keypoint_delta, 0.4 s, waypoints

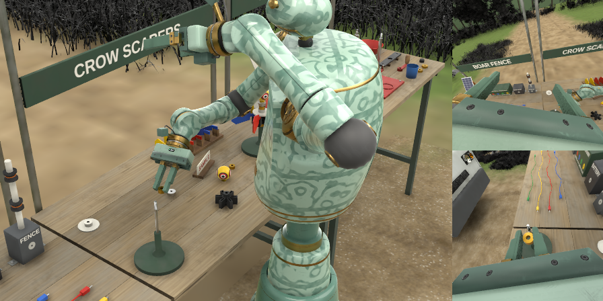R -183 986 1470, -31 59 -75, -93 0 38, 20. L -123 485 1252, -83 32 46, 56 42 71, 110. Base. Camera 1221, 0 51 86, 100 0 0

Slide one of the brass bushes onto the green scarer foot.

R486501467480499507518499492 L500500499 B500500500
